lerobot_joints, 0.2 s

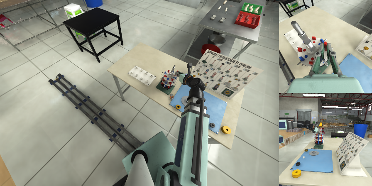R joints -38 92 22 22 39 -43 133, 520 493 207, 32 80 -50, 93 -38 -1, 7. Torso joints 668. Base. Camera -10 226 783, 26 42 -87, 85 -53 0
{"j1.pos": -38.1, "j2.pos": 92.3, "j3.pos": 21.8, "j4.pos": 21.8, "j5.pos": 39.4, "j6.pos": -43.2, "j7.pos": 133.4, "grip.pos": 7, "t1.pos": 668.4, "forward.pos": 0.0, "left.pos": 0.0, "turn_left.pos": 0.0}

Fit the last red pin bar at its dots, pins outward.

{"j1.pos": -38.0, "j2.pos": 91.1, "j3.pos": 21.8, "j4.pos": 21.8, "j5.pos": 40.4, "j6.pos": -42.4, "j7.pos": 132.3, "grip.pos": 0, "t1.pos": 668.5, "forward.pos": 0.0, "left.pos": 0.0, "turn_left.pos": 0.0}
